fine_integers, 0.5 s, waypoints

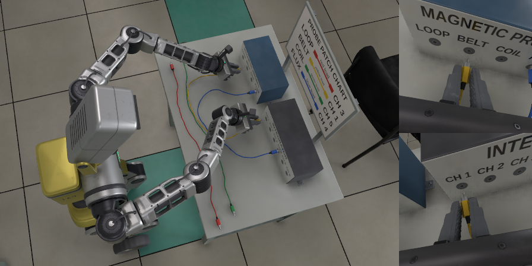R 662 64 71, 76 -4 -64, -6 -100 0, 14. L 665 313 69, 76 1 -64, 1 -100 0, 14. Base. Camera 208 -397 1444, 15 32 -94, 95 -30 5
66214,6406,7116,28269,-830,13158,1364,66484,31256,6921,-28438,-151,-13219,1364,0,0,0

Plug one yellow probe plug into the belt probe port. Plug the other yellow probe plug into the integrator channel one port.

68204,6382,6700,28310,-702,13170,0,68547,31221,6571,-28470,-31,-13233,0,11,1,1
